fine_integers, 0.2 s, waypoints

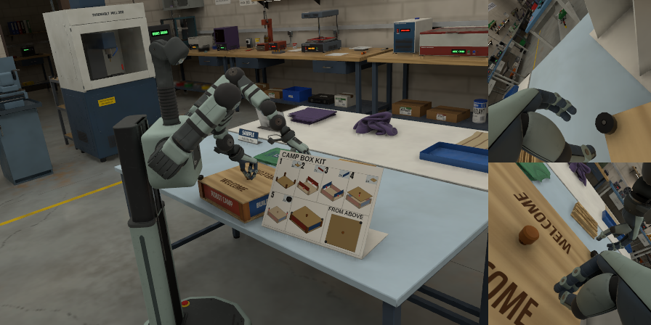R 317 74 944, 0 0 -100, 82 57 0, 0, tips 9 37 101, 20 40 105, 4 44 105, -9 35 51. L 528 161 949, 0 0 -100, -92 40 1, 46, tips 12 -10 104, 20 -68 105, 5 -69 105, -9 -34 55. Base. Camera 480 -1580 1613, -10 93 -34, 99 7 -10
31684,7441,94442,14510,27855,26,0,922,3651,10081,1952,3968,10477,438,4387,10541,-856,3501,5059,52784,16073,94850,17196,-26263,-75,4580,1246,-994,10444,1995,-6812,10520,537,-6856,10548,-870,-3381,5509,0,0,0

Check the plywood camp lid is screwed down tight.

31717,7461,94455,14509,27856,38,16,904,3699,10065,1941,3864,10424,436,4207,10446,-858,3499,5069,52886,16068,94863,22551,-21804,-65,4585,1251,-985,10444,1994,-6831,10521,532,-6845,10565,-872,-3381,5519,-2,3,4
